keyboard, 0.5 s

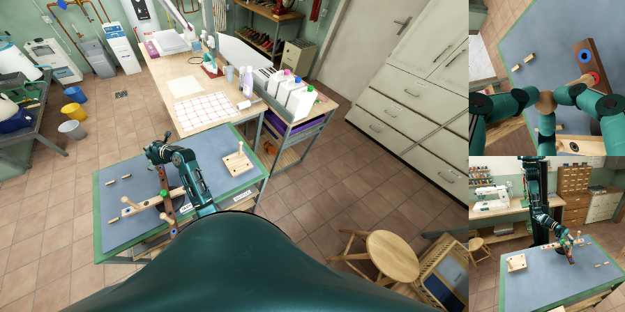R -370 590 389, -64 75 17, 59 62 -51, 17, tips 0 -18 152, 14 8 152, -15 8 151. Base. Camera 793, 0 82 57, 100 0 0

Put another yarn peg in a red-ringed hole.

> a2 f14 w5 k2 l1 x15 index 0 -1 0 middle -1 -1 0
